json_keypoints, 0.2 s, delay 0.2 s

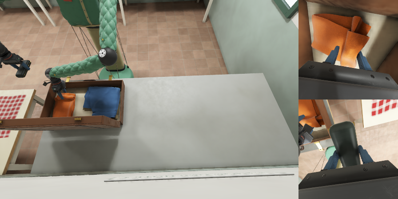R 542 -439 1072, 0 0 -100, 0 -100 0, 60. L 670 -221 863, 42 1 -91, -91 -1 -42, 55. Base. Camera 1229 510 1894, -44 -1 -90, 2 100 -2
{"right": {"points": [542.5, -438.7, 1191.8, 542.4, -398.8, 1071.8, 542.6, -478.5, 1071.8]}, "left": {"points": [619.4, -222.4, 971.5, 636.0, -221.9, 846.9, 703.7, -220.9, 878.3]}, "base": [0.0, 0.0, 0.000]}

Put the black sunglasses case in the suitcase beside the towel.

{"right": {"points": [542.6, -438.9, 1192.1, 542.4, -403.9, 1072.1, 542.5, -473.7, 1072.1]}, "left": {"points": [618.7, -221.8, 973.0, 627.9, -222.3, 844.9, 711.0, -220.9, 883.6]}, "base": [0.0, -0.2, 0.000]}
